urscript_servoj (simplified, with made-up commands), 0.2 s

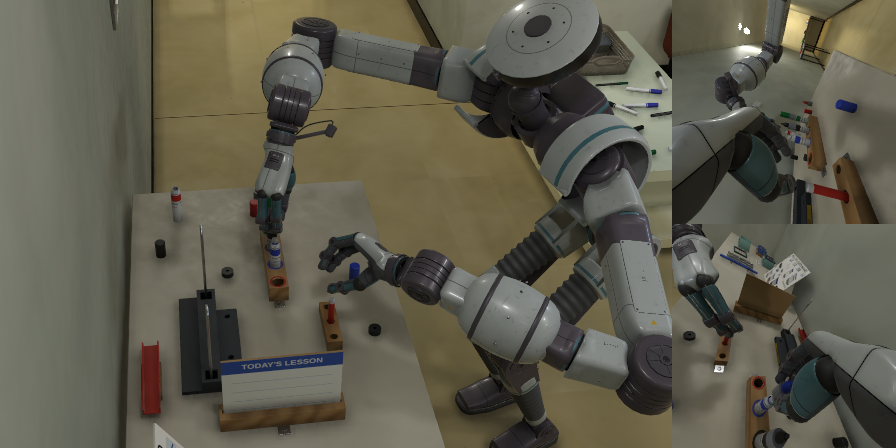R joints 129 46 -82 110 -98 64 -159, 744 -55 169, 1 0 -100, 71 71 1, 16, tips 22 39 153, 34 76 154, 9 76 154. L joints 90 67 -53 124 103 -31 -67, 690 128 138, 64 -38 -67, 15 92 -37, 31, tips 21 -33 153, 34 -84 155, 9 -84 154. Torso joints 288. Base. Camera 1306 1384 1384, -35 -70 -62, -91 41 4
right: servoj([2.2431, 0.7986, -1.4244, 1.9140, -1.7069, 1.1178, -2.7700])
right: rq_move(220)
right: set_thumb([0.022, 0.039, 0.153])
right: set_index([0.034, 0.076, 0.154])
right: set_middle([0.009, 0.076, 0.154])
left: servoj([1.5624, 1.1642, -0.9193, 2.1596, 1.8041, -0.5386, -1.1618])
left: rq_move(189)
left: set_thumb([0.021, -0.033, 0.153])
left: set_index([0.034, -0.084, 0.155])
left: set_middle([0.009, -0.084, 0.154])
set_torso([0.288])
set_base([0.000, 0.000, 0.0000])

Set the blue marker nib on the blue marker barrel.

right: servoj([2.2437, 0.7992, -1.4235, 1.9141, -1.7055, 1.1178, -2.7703])
right: rq_move(252)
right: set_thumb([0.022, 0.053, 0.149])
right: set_index([0.032, 0.069, 0.152])
right: set_middle([0.009, 0.070, 0.151])
left: servoj([1.5650, 1.0742, -0.8981, 2.1028, 1.9002, -0.6317, -1.3714])
left: rq_move(188)
left: set_index([0.033, -0.084, 0.155])
set_base([0.000, 0.000, 0.0001])
